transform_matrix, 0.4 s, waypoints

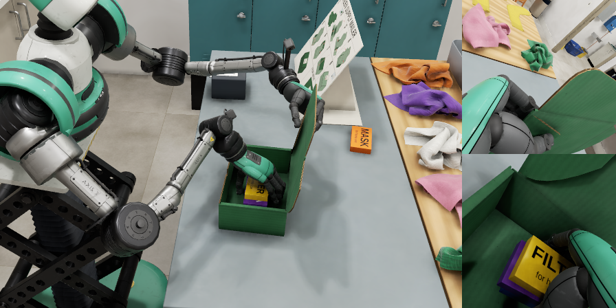R 499 9 817, 1 0 -100, 100 -6 1, 79, tips 15 0 125, 21 93 126, 4 94 125, -12 94 122, -27 95 107. L 602 64 991, -12 -96 -26, -98 7 18, 7, tips 15 -28 124, 20 -51 125, 3 -51 125, -13 -55 121, -28 -50 109. Base. Camera 498 -1046 1719, -5 80 -60, 100 8 2
right matrix: 0.064 0.998 0.014 0.499 0.998 -0.064 0.005 0.009 0.006 0.013 -1.000 0.817; gripper: 0.079; thumb: 0.015 0.000 0.125; index: 0.021 0.093 0.126; middle: 0.004 0.094 0.125; ring: -0.012 0.094 0.122; little: -0.027 0.095 0.107
left matrix: 0.157 -0.981 -0.116 0.602 -0.275 0.070 -0.959 0.064 0.949 0.182 -0.259 0.991; gripper: 0.007; thumb: 0.015 -0.028 0.124; index: 0.020 -0.051 0.125; middle: 0.003 -0.051 0.125; ring: -0.013 -0.055 0.121; little: -0.028 -0.050 0.109
base: 0.000 0.000 0.000

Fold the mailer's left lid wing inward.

right matrix: 0.065 0.998 0.005 0.499 0.998 -0.065 0.003 0.009 0.004 0.005 -1.000 0.807; gripper: 0.078; thumb: 0.019 0.004 0.125; index: 0.021 0.093 0.125; middle: 0.004 0.099 0.125
left matrix: 0.169 -0.978 -0.123 0.597 -0.320 0.063 -0.945 0.070 0.932 0.199 -0.303 0.980; gripper: 0.022; thumb: 0.015 -0.020 0.124; index: 0.020 -0.067 0.125; middle: 0.003 -0.064 0.125; ring: -0.013 -0.066 0.121; little: -0.028 -0.063 0.109
